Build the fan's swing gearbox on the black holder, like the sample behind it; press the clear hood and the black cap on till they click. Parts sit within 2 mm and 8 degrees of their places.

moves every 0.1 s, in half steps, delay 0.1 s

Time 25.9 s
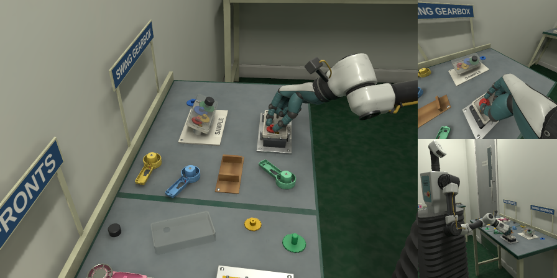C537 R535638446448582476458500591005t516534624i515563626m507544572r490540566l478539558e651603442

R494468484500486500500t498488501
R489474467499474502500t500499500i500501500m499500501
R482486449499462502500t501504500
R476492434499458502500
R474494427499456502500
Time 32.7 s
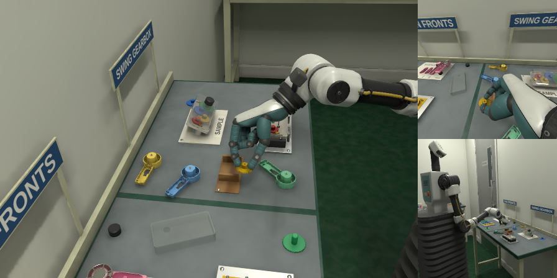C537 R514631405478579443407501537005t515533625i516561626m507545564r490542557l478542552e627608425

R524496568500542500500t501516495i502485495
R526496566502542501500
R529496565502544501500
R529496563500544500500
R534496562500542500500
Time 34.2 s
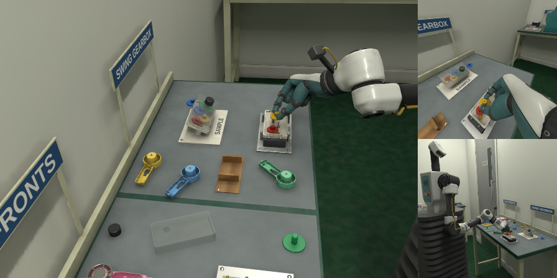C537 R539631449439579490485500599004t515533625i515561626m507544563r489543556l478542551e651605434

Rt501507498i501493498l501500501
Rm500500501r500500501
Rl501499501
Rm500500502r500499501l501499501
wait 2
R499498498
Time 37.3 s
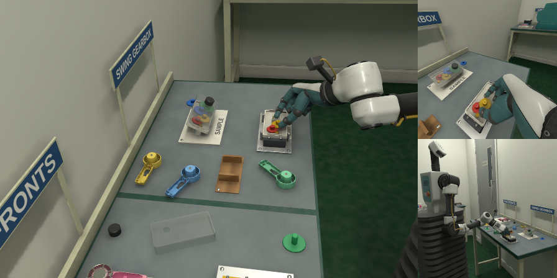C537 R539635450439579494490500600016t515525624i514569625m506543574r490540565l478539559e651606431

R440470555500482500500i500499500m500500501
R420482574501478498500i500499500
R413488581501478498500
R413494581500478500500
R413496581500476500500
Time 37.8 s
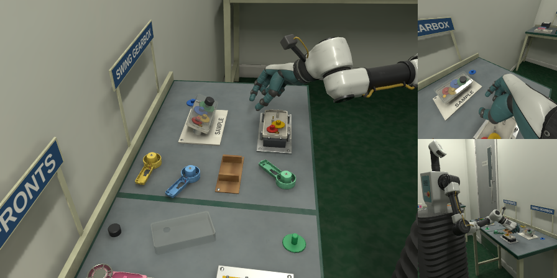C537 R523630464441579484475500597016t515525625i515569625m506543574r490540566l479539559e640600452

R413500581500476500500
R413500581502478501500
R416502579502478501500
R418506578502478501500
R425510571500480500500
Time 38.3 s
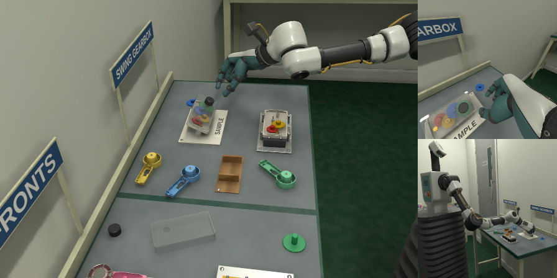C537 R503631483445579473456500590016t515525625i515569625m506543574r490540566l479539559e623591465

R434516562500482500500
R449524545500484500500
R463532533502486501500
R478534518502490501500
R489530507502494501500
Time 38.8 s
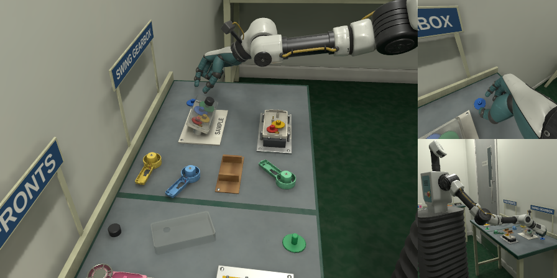C537 R490637496449579466444500583016t515525625i515569625m506543574r490540566l479539559e604586462

R498518499500496500500
R503506497
hold
hold
hold
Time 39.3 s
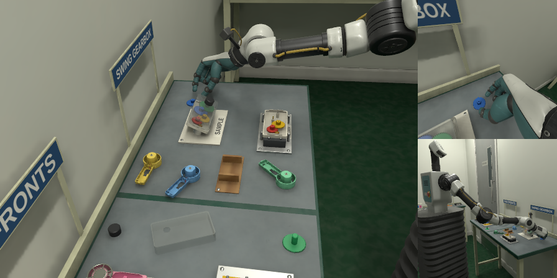C537 R489641497450579464442500582016t515525625i515569625m506543574r490540566l479539559e599585460

hold
R506494495
hold
hold
hold
R492502498
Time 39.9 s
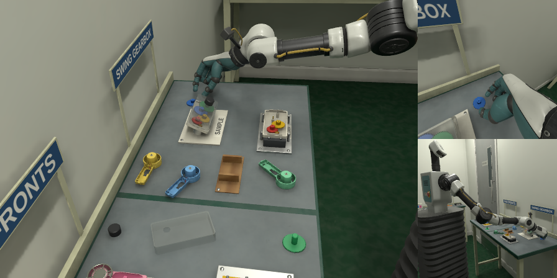C537 R489641497450579464442501582016t515525625i515569625m506543574r490540566l479539559e600586460

R484510497
R477516493
R481520488
R485518487
R495514490
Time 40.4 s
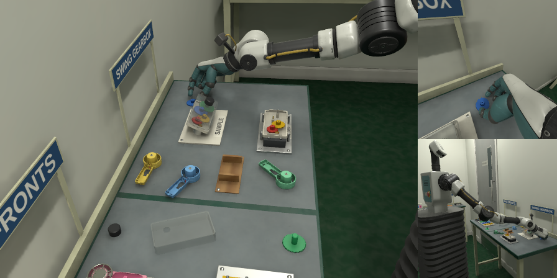C537 R485645496450579464442501582016t515525625i515569625m506543574r490540566l479539559e592584456

hold
R503500497
Rt500500499
Rt499507499i500495500
Rt499506500
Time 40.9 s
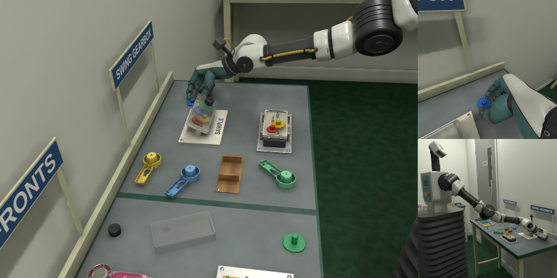C537 R484646495450579464442501582016t516525625i515569625m506543574r490540566l479539559e589582454

Ri500494500
Rt500504500i501494500
Rt499505500i500494500
Rt499502499i500497499
Rt500507498i501493498m500500499r500500499
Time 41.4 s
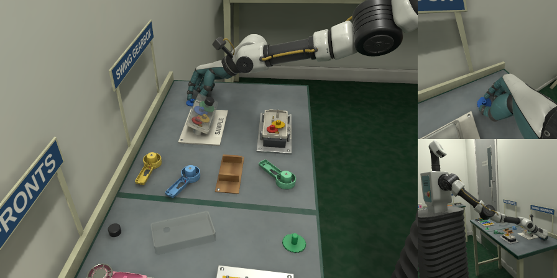C537 R484646495450579464442500582007t515531625i515563626m506543575r490540566l479539559e588582454

Rt501512496i502487496m500500497r500500497l500500498
Rt501516495i502485495
Rm500500497r500500497l501500497
Rm500500497r500500497
Rm500500497l501501497
Rm500500497r500500497
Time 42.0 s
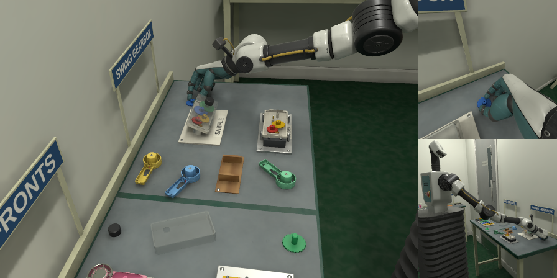C537 R484646495450579464442500582008t515530625i515563626m506544570r491540562l479539556e588582454

hold
Rm500500497r499500497l500500498
R505494497
R505480497500498500500
R505462497500494500500m500500497r500501499l500501498
R504438499500482500500t501511497i502489497
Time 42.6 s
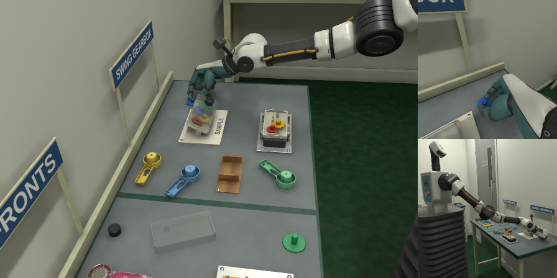C537 R484645495450579464442500581008t516530625i515563626m506544566r490540558l479540553e589583454

R510426495500470500500t500510497i501490497l500501499
R518424489500460500500t501511497i502489497m500501498r500501499l500501499
R527432479500456500500t501513496i502488496
R538442470500454500500t501514495i503486495r500501499
R549454460499454502500t501516495i502485495r499502499
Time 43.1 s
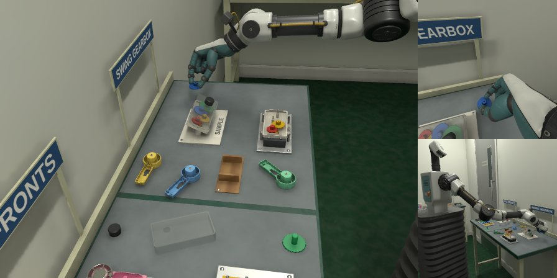C537 R487631493460579454424500566008t516530625i515563626m506545563r490541557l478541551e598580466

R560464453499454502500
R565472448498456499500
R574478441498456499500
R579484436498456499500
R589488431500456500500
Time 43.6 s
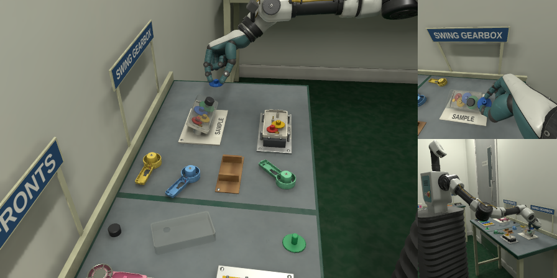C537 R503624481481579442405500531008t515530625i515563626m506545562r490543556l478542551e611573479

R594492428500458500500
R597496425500462500500
R598504423498466499500
R594516423498472499500
R585528431498478499500
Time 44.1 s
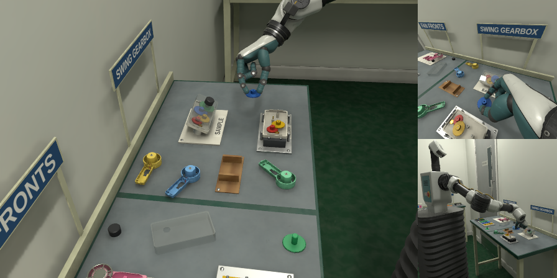C537 R526624463500579439400500500008t515530625i515563626m506545562r490543556l478542551e623556492

R557538456500486500500
R528540477500492500500t501514496i502486496
R509528492t500510497i501490497
Rt500508498i501493498m500500501r500500501l500500501
Rm500500502
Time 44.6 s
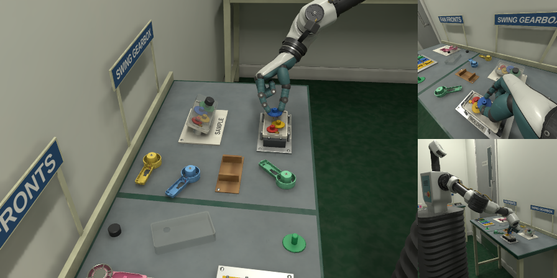C537 R536632456505579439400500491008t515530624i515563626m506545562r490543556l478542551e628555493

hold
Rr500499501l501499501
hold
R499498498
hold
R499498498
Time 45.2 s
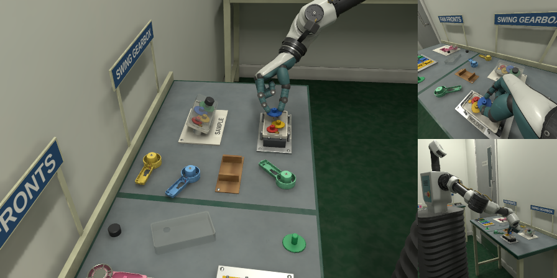C537 R536632456505579439400500491008t515530624i515563626m506545564r490542558l478541552e628556493

R499498498
hold
hold
hold
R501500498
R501502498
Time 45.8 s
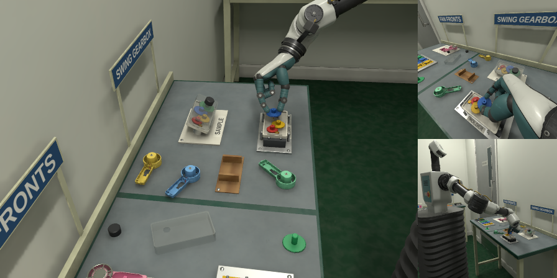C537 R535632456505579439400500491008t515530624i515563626m506545564r490542558l478541552e628557493

R501508498
R501512498
R501514498
R499512498
R499510496
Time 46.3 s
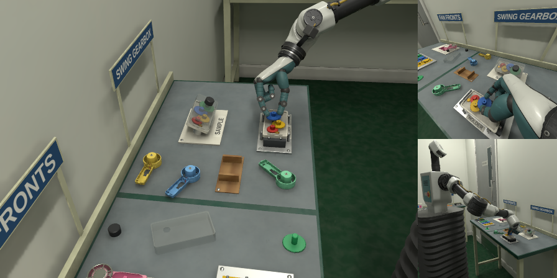C537 R536635456505579439400500491008t515530624i515563626m506545564r490542558l478541552e629560491

R501508498
R501502498
hold
Rm500500501
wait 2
Rt500506498i501493498m500500501r500500501l500500501
Rt500502499i500497499m500499504r500499503l501499503
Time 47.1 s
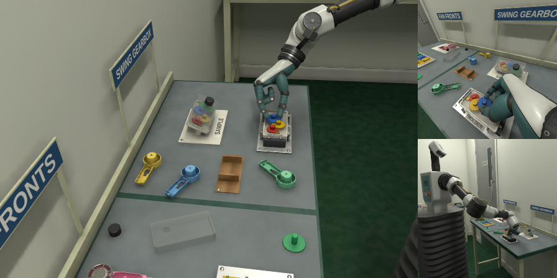C537 R536636456505579439400500491008t515530624i515563626m507544565r490542558l478541552e629563490

Rt500498500i500502500r500499506l500499503
Rt500496500i500504500m500500508r500500505l500499506
Ri500504500r500500504
Rt500496500i500504499
Rt500499500i500501500r500500502
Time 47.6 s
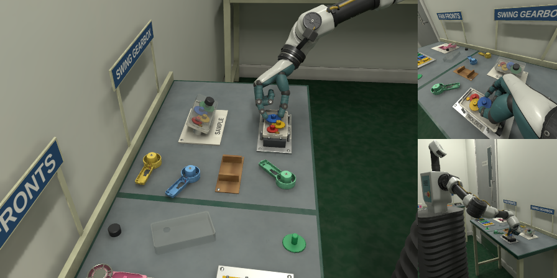C537 R536636456505579439400500491013t515527624i515567626m507544573r490541564l478539559e629563490

Rr500499501l501500501
Rr500499501
hold
R500486494501498498500t500503500i500497499
R499470489500496500500t500507499i500492498m500499499r500500499l500500498
R498464466498492499500t500502499i500497499m500499500r500501500l500500499
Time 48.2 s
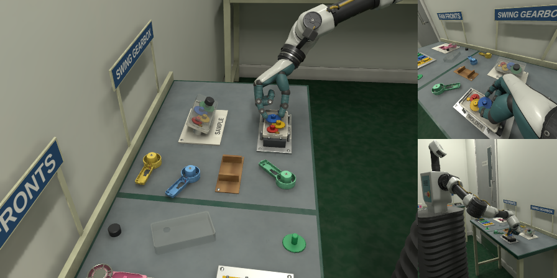C537 R536635456506579439400500490012t515528624i515566625m507544574r490540566l479539560e629563490

R494474427496486499500t500506499i500494499m500500499r500500499l500500499
R493488396496482499500t500499500i500501500m500500501r500500501l500500501
R490494378496480499500t500505499i500496499m500500499r500500499l500500499
R490498378496480499500t500497501i500504501m499500501r500500501l500500501
R491500376494480498500t500502500i500498500r500500499l501500500
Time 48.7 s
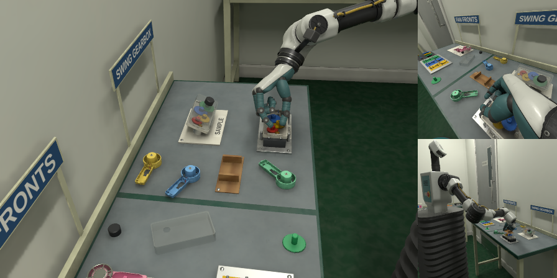C537 R535631436515577438402501478004t515533623i516561624m507543573r490540565l478539559e628572484

R491502376496480499500t500507498i501494498m500500498r500500498l501500498
R491504374496480499500t500498501i500502501m500500501r500500501l501500500
R491504376496480499500i499504501l500500501
R492504379496480499500i499506502r500500502
R492504379496480499500
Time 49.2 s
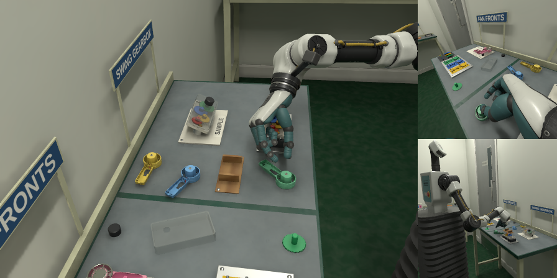C537 R533633407526574438408501462007t515531624i516563625m506543574r490540566l479539559e623595459

R493506377496480499500
R492510381496482499500
R492512385496482499500
R494516402497482497500
R496522430497484497500
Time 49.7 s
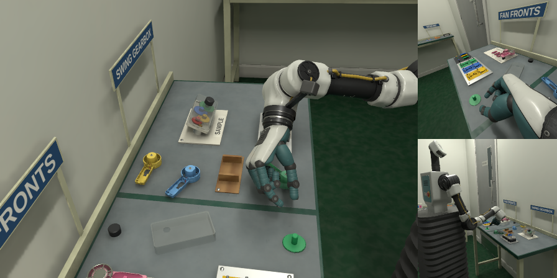C537 R531635378537572441415500448009t515530625i515564625m506543574r490540566l479539560e614604429

R499520462498490499500
R500512485
hold
R502496499500500500500
R502496499
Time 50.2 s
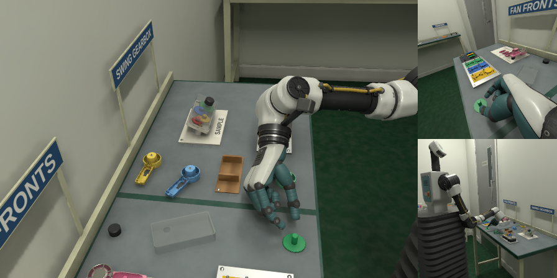C537 R531639372541571442418500442009t515530625i515564625m506543574r490540566l479539560e610604420

R503498497
R503504490
R508512481
R511518476
R514522475
R510520480
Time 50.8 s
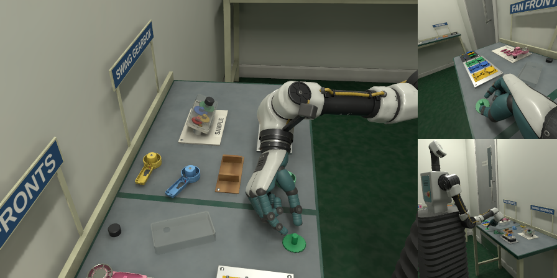C537 R531640369541570442418500442009t515530625i515564625m506543574r490540566l479539560e610604417

R508516488
R506508495
hold
hold
Rt500506500i500495500
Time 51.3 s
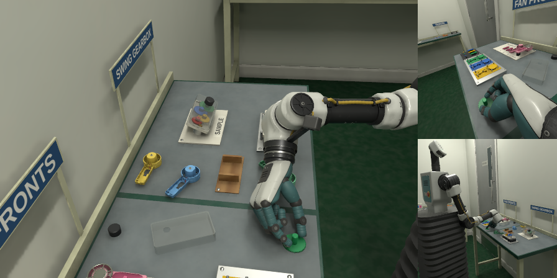C537 R533645366541570442418500442009t515530625i515564625m506543574r490540566l479539560e612605415

hold
Rt500506500i501495500
Rt500506500i501494500
Rt500505500
Rt500503499i500497499
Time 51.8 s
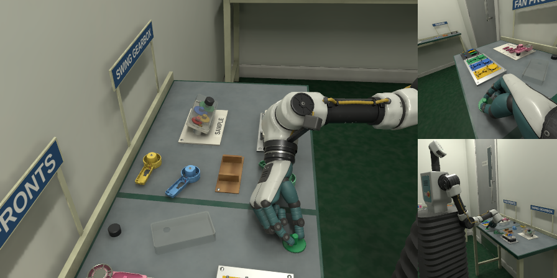C537 R533645366541570442418500442000t515536625i516559626m506543574r490540566l479539560e612605415

R501498498t500508497i501492497m500500498r500500498l500500499
Rt501513495i502487495m500500497r500500497l501500497
Rt501515494i502486494
Rt501516494i502485494m500500497r500500497l501501497
Rm500500497r500500497l501500498
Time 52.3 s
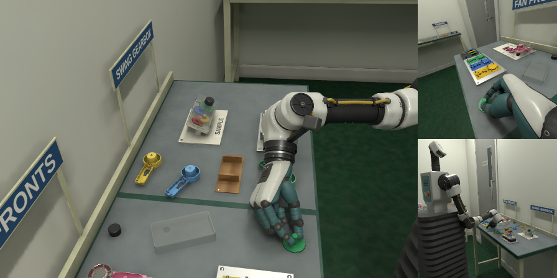C537 R533645366541570442418500442000t515537624i516557625m506544572r490540563l479539557e611605415

Rm500500497l500500498
Rt502515495m500500497r500500497l500500498
hold
R502486499m500500497r500501497l500501498
R502468501500502500500
R503448518500506500500m500500497r500501498l500501498
